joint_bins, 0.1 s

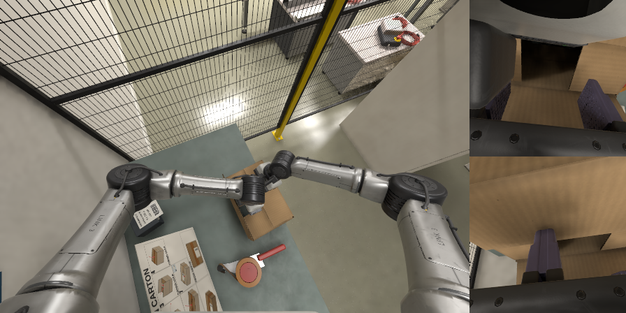R joints 51 35 -94 95 77 -53 -59, 393 -92 1075, -18 39 -90, -90 -43 0, 0. L joints 51 10 -97 100 49 -84 28, 328 -52 1110, 0 -1 -100, -91 -41 0, 82. Torso joints 717. Base. Head 0 69. Camera 216 0 1841, 36 0 -93, 0 -100 0

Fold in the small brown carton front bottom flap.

128 128 128 128 128 128 128 0 129 133 131 147 124 125 138 126 128 128 128 128 128 128
